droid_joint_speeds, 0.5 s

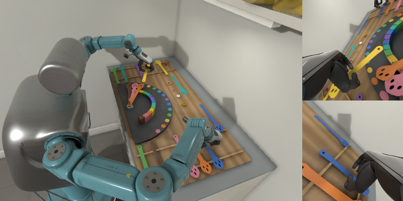R joints 118 44 -101 86 69 -59 50, 700 -253 37, 0 0 -100, 100 -1 0, 13, tips 18 27 107, 17 67 108, 6 43 74. L joints 127 71 -96 106 93 -63 9, 580 321 112, 0 1 -100, -89 45 0, 7, tips 18 -31 106, 18 -61 107, 7 -44 70. Torso joints 123. Base. Camera 301 -587 719, 24 70 -67, 95 -32 1

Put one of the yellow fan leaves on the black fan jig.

[0.00, 0.00, 0.00, 0.00, 0.00, 0.00, 0.00, 0.87, 0.000, 0.000, 0.000, 0.000, 0.000, 0.000, 0.000, 0.000, 0.000, 0.08, -0.08, -0.01, 0.55, 0.05, 0.06, 0.16, 0.95, 0.000, 0.000, 0.000, 0.000, 0.000, 0.000, 0.000, 0.000, 0.000, 0.000, 0.000, 0.000, 0.000]
